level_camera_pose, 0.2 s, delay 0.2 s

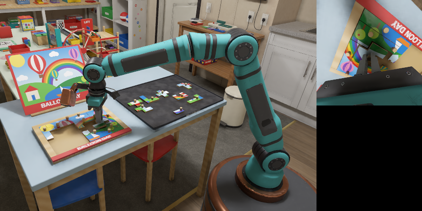R -220 596 883, 0 100 0, -11 0 -99, 11. Camera 1422, 3 50 86, 100 -6 0
R445649471500600500489500401011

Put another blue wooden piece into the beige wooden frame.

R445651471500600500488500401000
